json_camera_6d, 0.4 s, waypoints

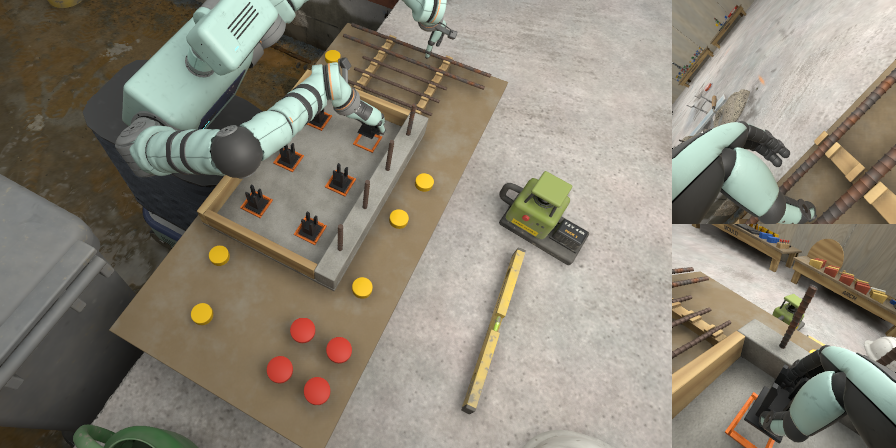R 85 -247 1190, 7 14 99, 89 45 -12, 22, tips 13 20 104, 18 54 106, 3 55 105. L 272 -495 1353, -6 55 83, -47 72 -51, 52, tips 12 -7 104, 18 -72 105, 3 -71 106. Base. Camera 1217, 0 -47 -88
{"right": {"position": [0.085, -0.247, 1.190], "rotation": [0.459, -0.884, 0.088, 0.886, 0.447, -0.124], "gripper": 0.022, "thumb": [0.013, 0.020, 0.104], "index": [0.018, 0.054, 0.106], "middle": [0.003, 0.055, 0.105]}, "left": {"position": [0.272, -0.495, 1.353], "rotation": [0.878, 0.424, -0.222, -0.475, 0.718, -0.508], "gripper": 0.052, "thumb": [0.012, -0.007, 0.104], "index": [0.018, -0.072, 0.105], "middle": [0.003, -0.071, 0.106]}, "base": [0.000, 0.000, 0.000]}

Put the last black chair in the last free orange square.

{"right": {"position": [0.085, -0.235, 1.219], "rotation": [0.477, -0.874, 0.087, 0.876, 0.465, -0.131], "gripper": 0.007, "thumb": [0.015, 0.039, 0.099], "index": [0.017, 0.041, 0.101], "middle": [0.004, 0.049, 0.103]}, "left": {"position": [0.272, -0.495, 1.353], "rotation": [0.878, 0.424, -0.222, -0.475, 0.718, -0.508], "gripper": 0.052, "thumb": [0.012, -0.007, 0.104], "index": [0.018, -0.072, 0.105], "middle": [0.003, -0.071, 0.106]}, "base": [0.000, 0.000, 0.000]}
